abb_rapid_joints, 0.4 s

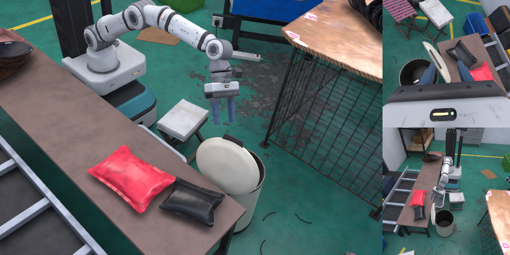R joints 0 50 43 -27 56 -159, 877 -89 674, 52 -38 -76, -29 -92 26, 53. Torso joints 26. Camera 1297 -762 1403, -45 55 -70, 73 68 6
MoveAbsJ [0.4,49.6,43.4,-26.8,55.6,-159.3], vmax, fine, tool0;
g_MoveTo 52.8;
Set_torso [25.6];

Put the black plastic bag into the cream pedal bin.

MoveAbsJ [8.9,50.9,44.2,-16.6,48.7,-159.1], vmax, fine, tool0;
g_MoveTo 52.9;
